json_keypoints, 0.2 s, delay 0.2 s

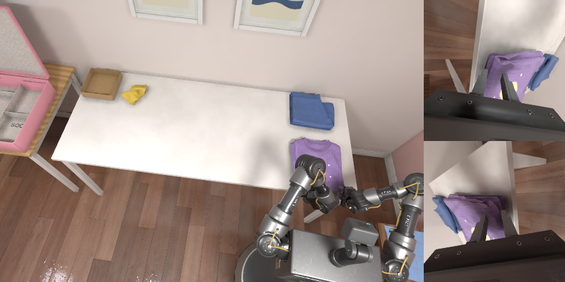R 486 -182 873, 62 6 -78, -78 -8 -62, 30. L 469 26 874, 62 5 -78, 78 7 62, 30. Base. Camera -160 505 2344, 48 6 -88, 20 -98 4
{"right": {"points": [412.0, -188.7, 967.2, 505.8, -180.2, 888.8, 466.7, -184.0, 857.6]}, "left": {"points": [394.3, 19.9, 968.0, 488.0, 27.5, 889.4, 449.1, 24.1, 858.5]}, "base": [0.0, 0.0, 0.000]}

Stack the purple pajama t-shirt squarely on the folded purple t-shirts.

{"right": {"points": [419.5, -191.6, 1017.6, 499.9, -185.1, 925.3, 456.3, -188.9, 900.7]}, "left": {"points": [400.3, 25.4, 1018.4, 480.2, 32.0, 925.8, 436.9, 28.2, 901.5]}, "base": [-0.2, 0.0, 0.000]}
